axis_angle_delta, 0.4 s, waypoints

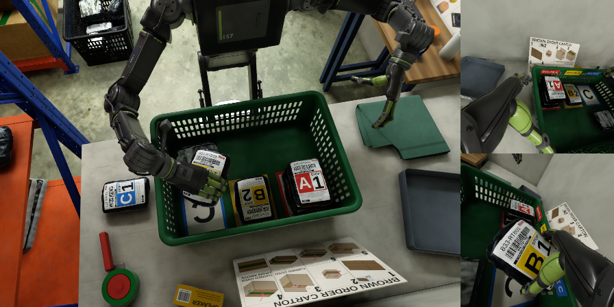R 538 -205 246, -3 16 -99, 46 88 12, 96, tips 15 -11 122, 21 116 117, 4 114 120, -13 113 118, -28 110 98. L 412 302 326, -3 -72 -69, -98 -12 17, 96, tips 15 33 110, 21 -126 111, 4 -126 112, -12 -127 108, -29 -120 89. Base. Camera 835 -171 1087, -40 7 -91, 18 98 -1

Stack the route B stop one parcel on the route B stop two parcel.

right position: 1.5 8.8 -4.9; rotation: -0.29 -0.22 0.93 16.7; thumb: -0.1 2.9 0.3; index: 0.0 -0.9 0.3; middle: 0.1 -1.2 0.2; ring: 0.0 -0.9 0.3
left position: 0.0 0.0 0.0; thumb: 0.0 0.0 0.0; index: 0.0 0.0 0.0; middle: 0.0 0.0 0.0; ring: 0.0 0.0 0.0; little: -0.1 -0.2 -0.3
base: 0.0 0.0 0.0
